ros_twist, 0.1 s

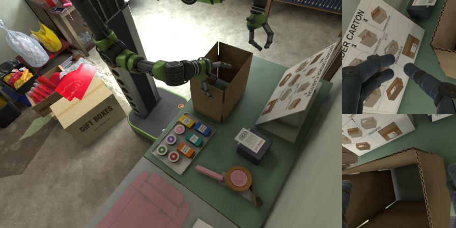R 601 -87 295, 42 40 -81, -16 -85 -50, 126, tips 0 -75 145, 12 74 147, -12 74 146. L 685 186 294, 59 -50 -63, -80 -24 -55, 12, tips 0 15 146, 12 -14 147, -12 -14 147. Base. Camera 860 -634 1007, -41 37 -84, 82 55 -16

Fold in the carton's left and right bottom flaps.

right_twist: {linear: {x: 0.000, y: 0.000, z: 0.000}, angular: {x: 0.00, y: 0.00, z: 0.00}}
right_gripper: {position: 0.126}
right_thumb: {thumb_x: 0.000, thumb_y: 0.000, thumb_z: 0.000}
right_index: {index_x: 0.000, index_y: 0.000, index_z: 0.000}
right_middle: {middle_x: 0.000, middle_y: 0.000, middle_z: 0.000}
left_twist: {linear: {x: -0.088, y: 0.011, z: -0.024}, angular: {x: 0.05, y: -0.63, z: -1.03}}
left_gripper: {position: 0.012}
left_thumb: {thumb_x: 0.000, thumb_y: 0.000, thumb_z: 0.000}
left_index: {index_x: 0.000, index_y: 0.000, index_z: 0.000}
left_middle: {middle_x: 0.000, middle_y: 0.000, middle_z: 0.000}
cmd_vel: {linear: {x: 0.000, y: 0.000}, angular: {z: 0.00}}
